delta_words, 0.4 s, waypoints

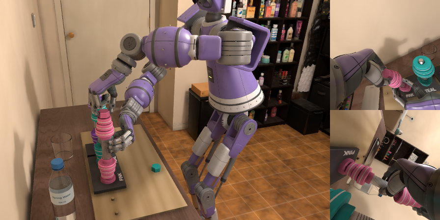R -177 519 817, -69 15 -70, 71 0 -70, 26, tips 15 26 125, 21 66 126, 4 67 125, -13 67 121. L -184 387 814, 1 100 0, 88 -1 48, 15, tips 15 -25 124, 15 -67 126, 6 -44 68, -10 -40 59. Base. Camera 677, 1 42 91, 100 -3 0

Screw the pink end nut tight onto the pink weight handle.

R right 0 tipaway 0 close 3t500503500i500499500m500500500r500500500 L left 1 near 1 cw 40 close 15t501484496i502518495m500499495r500499498
